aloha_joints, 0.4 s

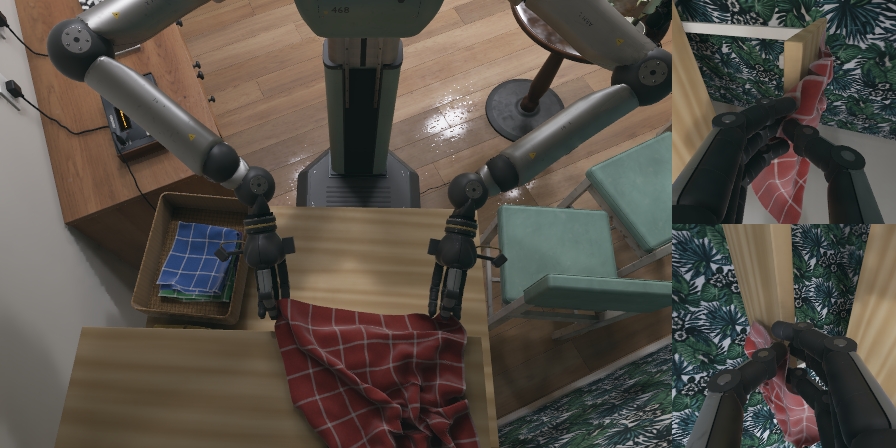R joints 97 49 -124 113 -4 -49 -65, 692 -177 1137, 89 15 -43, -43 1 -90, 0, tips 0 -6 146, 23 -1 144, 0 11 149, -23 -5 145. L joints 79 49 -114 111 22 -49 -98, 688 149 1118, 93 -19 -31, 30 -7 95, 0, tips 0 7 144, 23 1 145, 0 -6 148, -23 0 144. Torso joints 883. Base. Camera 871 -33 2008, -38 -3 -93, -2 100 -3
[1.379, 0.857, -1.996, 1.940, 0.386, -0.861, -1.706, 0.00, 0.000, 0.007, 0.144, 0.023, 0.001, 0.145, 0.000, -0.006, 0.148, -0.023, 0.000, 0.144, 1.701, 0.858, -2.161, 1.979, -0.063, -0.852, -1.127, 0.00, 0.000, -0.006, 0.146, 0.023, -0.001, 0.144, 0.000, 0.011, 0.149, -0.023, -0.005, 0.145, 0.883, 0.000, 0.000, 0.000]

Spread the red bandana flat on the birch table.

[1.488, 0.925, -1.872, 2.014, -0.036, -0.855, -1.443, 0.00, 0.000, -0.001, 0.140, 0.023, 0.002, 0.144, 0.000, 0.004, 0.144, -0.023, 0.001, 0.144, 1.709, 0.902, -2.169, 2.030, 0.065, -0.856, -1.332, 0.00, 0.000, 0.007, 0.139, 0.023, -0.001, 0.145, 0.000, -0.002, 0.144, -0.023, -0.006, 0.144, 0.882, 0.000, 0.000, 0.000]
